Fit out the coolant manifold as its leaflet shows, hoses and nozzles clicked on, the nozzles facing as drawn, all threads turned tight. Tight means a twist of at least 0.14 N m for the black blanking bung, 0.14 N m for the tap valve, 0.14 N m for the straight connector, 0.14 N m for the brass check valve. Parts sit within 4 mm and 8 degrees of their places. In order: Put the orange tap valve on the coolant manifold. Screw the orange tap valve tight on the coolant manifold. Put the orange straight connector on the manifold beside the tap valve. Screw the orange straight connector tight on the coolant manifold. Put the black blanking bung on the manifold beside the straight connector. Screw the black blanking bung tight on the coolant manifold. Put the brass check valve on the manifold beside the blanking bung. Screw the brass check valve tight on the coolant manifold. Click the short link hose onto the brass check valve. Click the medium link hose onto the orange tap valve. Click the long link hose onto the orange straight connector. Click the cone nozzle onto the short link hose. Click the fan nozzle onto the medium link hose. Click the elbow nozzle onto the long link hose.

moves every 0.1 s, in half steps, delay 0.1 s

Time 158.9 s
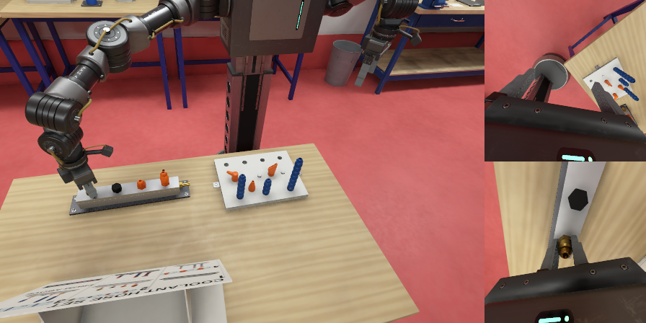C546 R398668372500600500550500413023e418580426 L606600448500600500440500420110e647504489

R500500500500616500500
R500500500500618500500e501500503
R500500500500616500500
R500500500500614500500e497494503
R500500500500614500500
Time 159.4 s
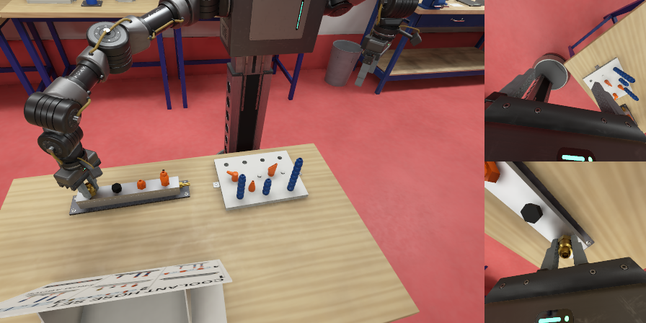C546 R398668372500600500462500407023e418581426 L606600448500600500440500420110e647504489

R500500500500614500500e499500502
R500500500500616500500
R502500501500616500500e497498503
R502500501500618500500
R502500501500618500500e495498502
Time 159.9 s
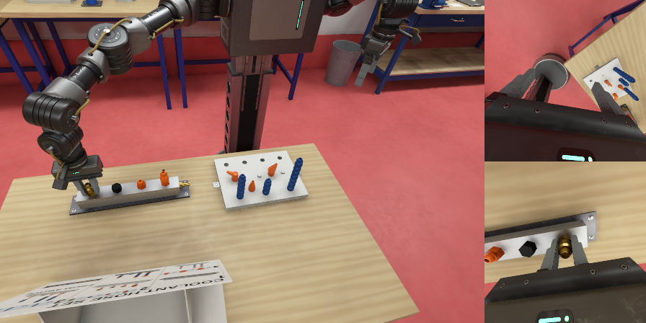C546 R398669372500600500400500492023e418581426 L606600448500600500440500420110e647504489

R502500501500616500500e496498500
R502500501500616500500e495496502
R502500501500616500500
R502500501500610500500
R502500501500572500500
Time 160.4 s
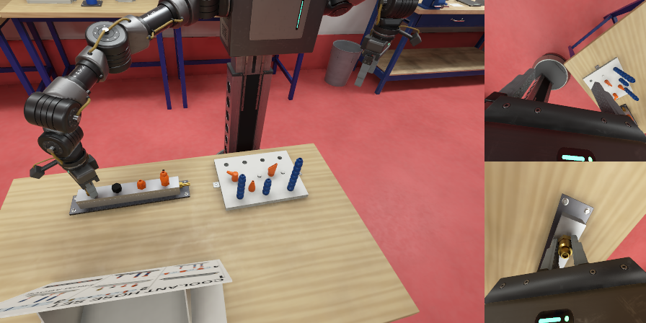C546 R398669372500600500432500573023e417581426 L606600448500600500440500420110e647504489

R502500501500530500500
hold
hold
R502500501500500500513
hold
hold
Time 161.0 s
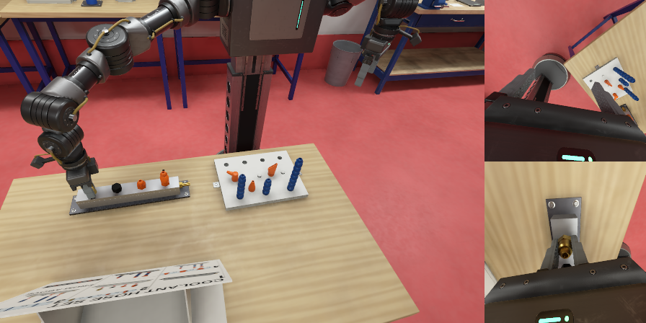C546 R397669372500600500459500591023e418582426 L606600448500600500440500420110e647504489

hold
R500500500500492500500
R499500502500456500500
R500500500500416500500
R498498499500392500500
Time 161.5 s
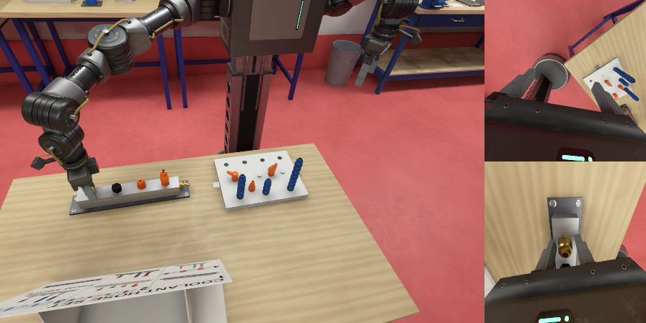C546 R398669372500600500443500582036e417581426 L606600448500600500440500420110e647504489

R501498498500386500500e496482498
R500498500500386500500
R501500503500388500500
R502500501500386500500
R500500500500386500500
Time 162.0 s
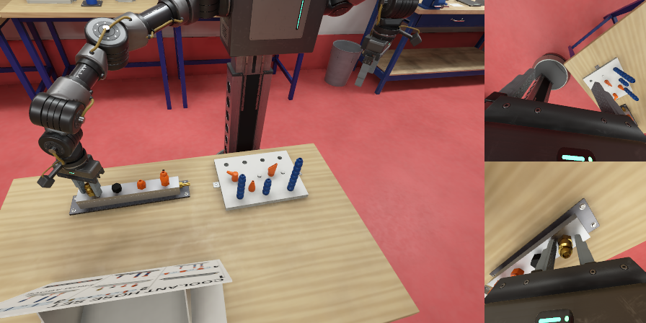C546 R398669372500600500400500499036e416578427 L606600448500600500440500420110e647504489

R500500500500386500500
R500500500500388500500
R500498500500386500500
R500498500499388502500
R500500500499386502500
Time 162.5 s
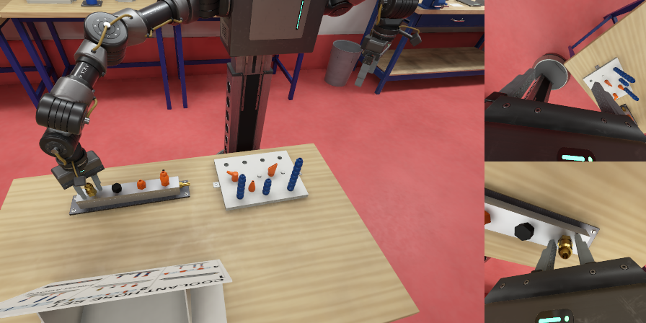C546 R398669372500600500438501422036e416575426 L606600448500600500440500420110e647504489

R499500502500388500500e497498501
R500498500500388500500e499506502
R500500500500394500464
R500500500500432500500
R500500500500470500500
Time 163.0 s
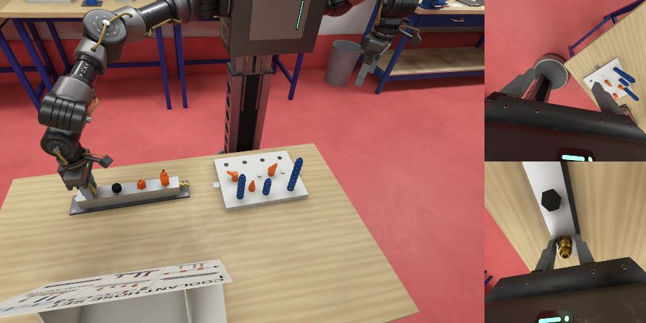C546 R398669372500600500529500404036e415574427 L606600448500600500440500420110e647504489

hold
R500498500500508500500
R500498500500546500500
R500498500500588500500
R500498500500612500500
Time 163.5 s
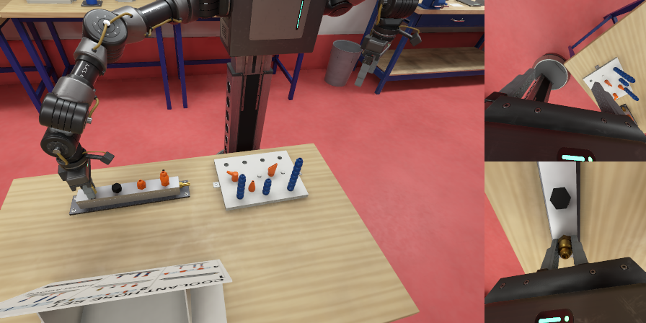C546 R398669372500600500523500403023e416575427 L606600448500600500440500420110e647504489

R500498500500616500500
R500498500500616500500
R500498500500616500500
R500498500500616500500
R500498500500618500500
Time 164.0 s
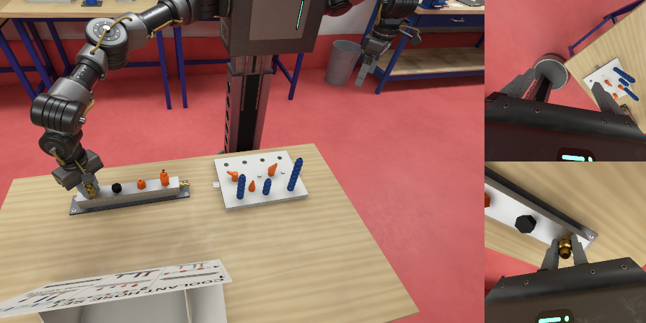C546 R398669372500600500431500428023e417580426 L606600448500600500440500420110e647504489

R502498501500618500500
R502498501500616500500e499502502
R502498501500616500500
R501498503500616500500e495498502
R501498503500618500500e496500500
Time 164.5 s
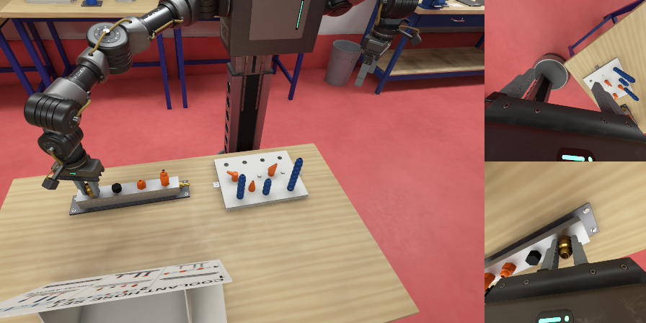C546 R398669372500600500401500511023e418581426 L606600448500600500440500420110e647504489

R502498501500608500500
R502498501500570500500e500500500
R502498501500530500500
hold
hold
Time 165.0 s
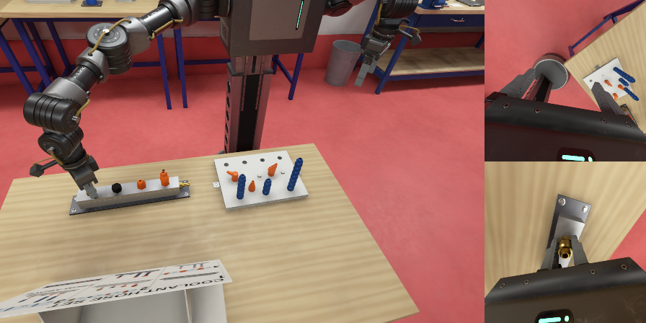C546 R398669372500600500432500573023e418581426 L606600448500600500440500420110e647504489

R502498501500504500519
hold
hold
R502498501500504500500
R500500500
hold
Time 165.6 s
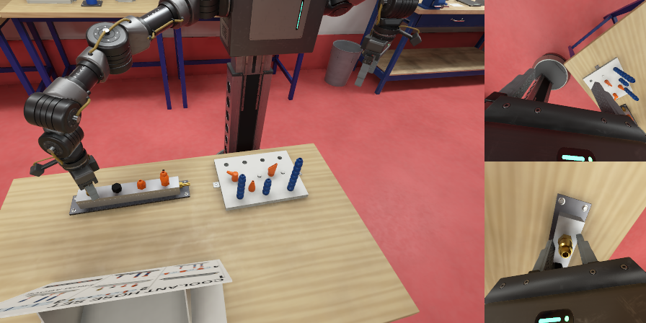C546 R398669372500600500433500574042e417581426 L606600448500600500440500420110e647504489

hold
hold
hold
R500474500
R502446501e473456512
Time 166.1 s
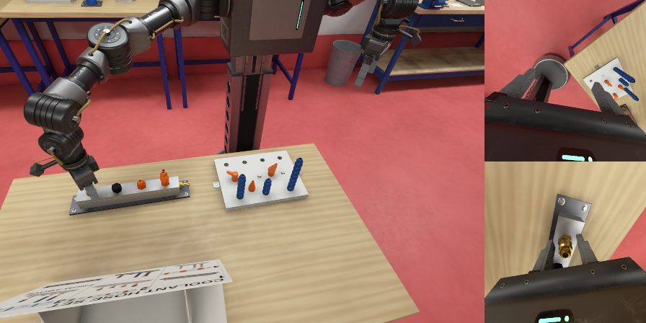C546 R398668372500600500433500574042e417580426 L606600448500600500440500420110e647504489

R506416501500498500500e466432517
R515402505500496500500e465424519
R540406505500486500500e470428517
R568426509500476500500e478434521
R595458512502468501500e488448512
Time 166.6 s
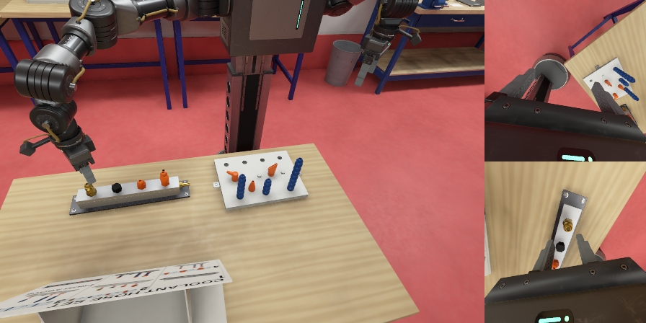C546 R405647372500600499427500568042e409563431 L606600448500600500440500420110e647504489

R612484515502464501500e502470501
R619496514501460498500e513484491
R621500513501458498500e520486485
R620498512501458498500e530480478
R621498513500458500500e539482472
